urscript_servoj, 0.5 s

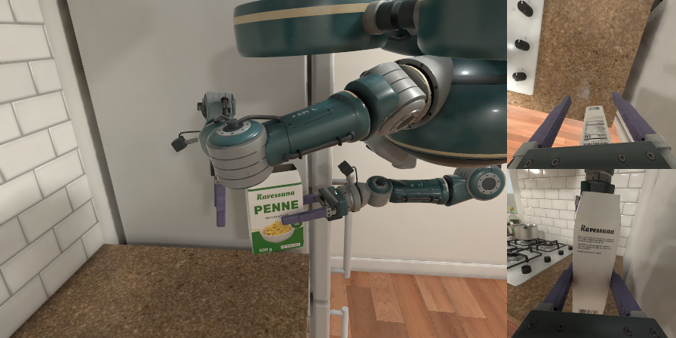R joints -8 -8 -51 90 -128 16 -64, 239 233 176, 43 90 -10, 90 -43 0, 55. L joints 40 75 -37 110 75 -99 -88, 300 364 205, 4 9 -99, 90 -43 0, 80. Torso joints 741. Camera -292 653 555, 78 -51 -37, -57 -82 -7
servoj([-0.1396, -0.1416, -0.8929, 1.5762, -2.2334, 0.2728, -1.1176]) # right
rq_move(79) # right
servoj([0.6981, 1.3065, -0.6386, 1.9225, 1.3036, -1.7194, -1.5303]) # left
rq_move(0) # left
set_torso([0.741])

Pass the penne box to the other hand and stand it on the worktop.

servoj([-0.1283, -0.1341, -0.9035, 1.5744, -2.2155, 0.2616, -1.1190]) # right
rq_move(95) # right
servoj([0.6857, 1.3035, -0.6400, 2.0686, 1.3083, -1.7437, -1.3865]) # left
